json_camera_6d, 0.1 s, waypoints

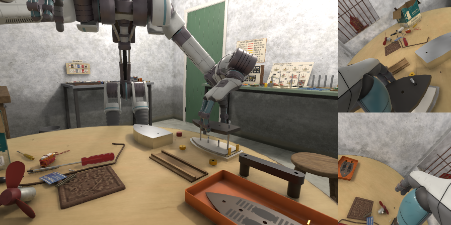R -309 -245 523, 0 98 21, 25 20 -95, 119, tips 21 -14 152, 30 130 154, 6 130 155. L 168 40 725, -1 98 22, 77 -13 63, 88, tips 22 -4 154, 29 -112 155, 5 -114 154. Base. Camera 291, 0 -98 -21
{"right": {"position": [-0.309, -0.245, 0.523], "rotation": [0.967, -0.050, 0.249, 0.254, 0.203, -0.946], "gripper": 0.119, "thumb": [0.021, -0.014, 0.152], "index": [0.030, 0.130, 0.154], "middle": [0.006, 0.130, 0.155]}, "left": {"position": [0.168, 0.040, 0.725], "rotation": [-0.640, -0.169, 0.749, 0.768, -0.135, 0.626], "gripper": 0.088, "thumb": [0.022, -0.004, 0.154], "index": [0.029, -0.112, 0.155], "middle": [0.005, -0.114, 0.154]}, "base": [0.000, 0.000, 0.000]}

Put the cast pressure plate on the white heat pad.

{"right": {"position": [-0.310, -0.246, 0.523], "rotation": [0.967, -0.052, 0.248, 0.253, 0.201, -0.946], "gripper": 0.119, "thumb": [0.021, -0.014, 0.152], "index": [0.030, 0.130, 0.154], "middle": [0.006, 0.130, 0.155]}, "left": {"position": [0.168, 0.089, 0.736], "rotation": [-0.647, -0.164, 0.744, 0.762, -0.137, 0.633], "gripper": 0.073, "thumb": [0.022, -0.032, 0.152], "index": [0.029, -0.094, 0.155], "middle": [0.006, -0.103, 0.153]}, "base": [0.000, 0.000, 0.000]}
